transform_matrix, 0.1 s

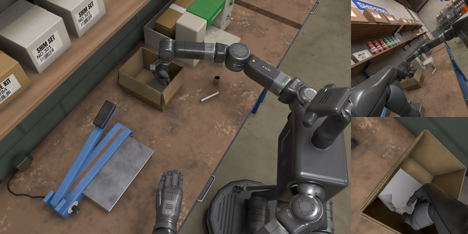R 613 -334 114, -45 18 -88, 81 -33 -48, 8, tips 15 30 124, 16 63 126, 6 44 74, -10 40 66, -22 40 60. L 440 262 340, 4 -54 -84, -6 84 -54, 96, tips 15 12 123, 21 -106 124, 4 -106 125, -13 -107 122, -28 -104 102. Camera 399 576 1294, 9 -52 -85, -98 -20 2
right matrix: 0.376 0.812 -0.447 0.613 0.927 -0.332 0.177 -0.334 -0.004 -0.481 -0.877 0.114; gripper: 0.008; thumb: 0.015 0.030 0.124; index: 0.016 0.063 0.126; middle: 0.006 0.044 0.074; ring: -0.010 0.040 0.066; little: -0.022 0.040 0.060
left matrix: -0.997 -0.061 0.036 0.440 -0.071 0.837 -0.543 0.262 0.003 -0.544 -0.839 0.340; gripper: 0.096; thumb: 0.015 0.012 0.123; index: 0.021 -0.106 0.124; middle: 0.004 -0.106 0.125; ring: -0.013 -0.107 0.122; little: -0.028 -0.104 0.102

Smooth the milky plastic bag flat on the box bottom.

right matrix: 0.359 0.873 -0.331 0.629 0.933 -0.337 0.124 -0.341 -0.003 -0.353 -0.936 0.127; gripper: 0.021; thumb: 0.015 0.021 0.124; index: 0.014 0.072 0.126; middle: 0.006 0.044 0.073; little: -0.022 0.040 0.059
left matrix: -0.997 -0.062 0.036 0.441 -0.071 0.837 -0.543 0.262 0.003 -0.544 -0.839 0.340
